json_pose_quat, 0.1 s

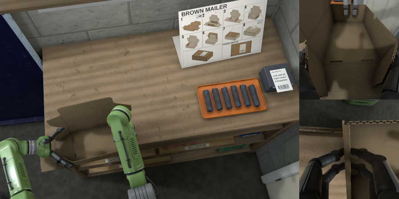R 554 -123 856, 0 1 -100, -9 100 1, 3, tips 19 -12 142, 18 7 141, -18 7 141, -18 -12 142. L 547 122 849, 2 -88 -47, -100 -3 0, 126, tips 18 91 136, 18 -88 138, -18 -85 140, -18 88 138. Base. Camera 180 -190 2204, 37 -5 -93, -15 -99 -1
{"right": {"position": [0.554, -0.123, 0.856], "rotation": [0.002, 0.046, -0.999, -0.004], "gripper": 0.003, "thumb": [0.019, -0.012, 0.142], "index": [0.018, 0.007, 0.141], "middle": [-0.018, 0.007, 0.141], "ring": [-0.018, -0.012, 0.142]}, "left": {"position": [0.547, 0.122, 0.849], "rotation": [0.359, 0.613, -0.598, 0.370], "gripper": 0.126, "thumb": [0.018, 0.091, 0.136], "index": [0.018, -0.088, 0.138], "middle": [-0.018, -0.085, 0.140], "ring": [-0.018, 0.088, 0.138]}, "base": [0.000, 0.000, 0.000]}

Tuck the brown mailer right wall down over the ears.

{"right": {"position": [0.554, -0.124, 0.860], "rotation": [0.002, 0.048, -0.999, -0.003], "gripper": 0.000, "thumb": [0.019, 0.009, 0.130], "index": [0.018, -0.018, 0.126], "middle": [-0.018, -0.018, 0.127], "ring": [-0.018, 0.024, 0.116]}, "left": {"position": [0.548, 0.122, 0.849], "rotation": [0.359, 0.614, -0.597, 0.371], "thumb": [0.018, 0.090, 0.136], "ring": [-0.018, 0.087, 0.139]}}
